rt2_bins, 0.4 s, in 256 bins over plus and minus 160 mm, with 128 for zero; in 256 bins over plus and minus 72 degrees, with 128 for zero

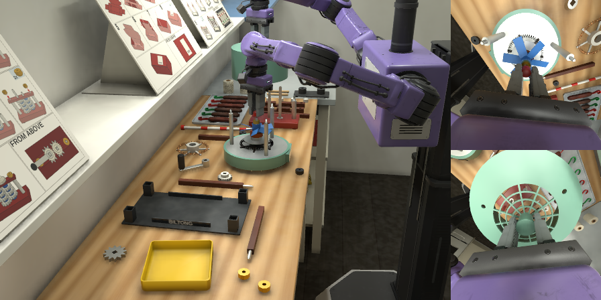R 470 -356 319, 0 0 -100, 79 -62 0, 35. L 481 -8 171, 0 0 -100, 78 -63 0, 19. Base. Camera 471 1472 704, 7 -91 -41, -100 -6 -3

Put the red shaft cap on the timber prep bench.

0 128 128 128 128 128 128 187 124 127 130 128 128 128 255 128 128 128
